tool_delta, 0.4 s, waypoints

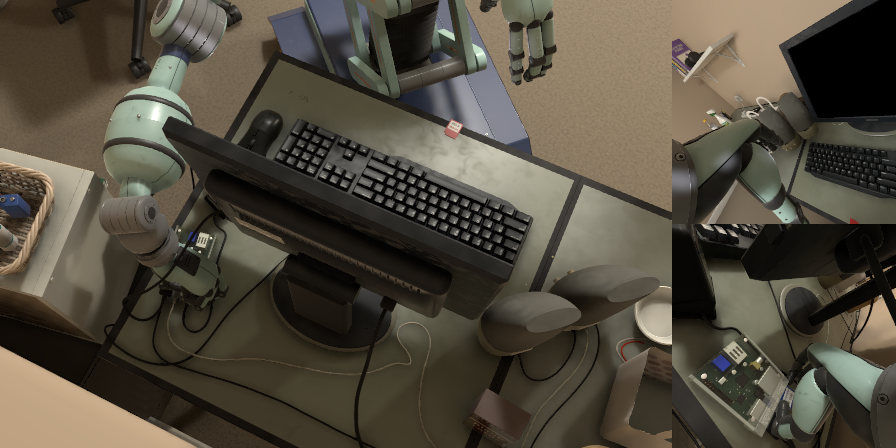R -255 1226 343, -28 93 -23, 95 23 -23, 13, tips 16 27 106, 18 67 108, 7 44 70, -10 41 62. L 209 910 604, 0 100 0, -33 0 94, 96, tips 15 12 123, 21 -106 124, 4 -106 125, -13 -107 122. Camera 1240, -2 94 35, 100 2 0

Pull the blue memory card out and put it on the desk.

R499500504503503512501t503500500m500499499r500500500 L500500500
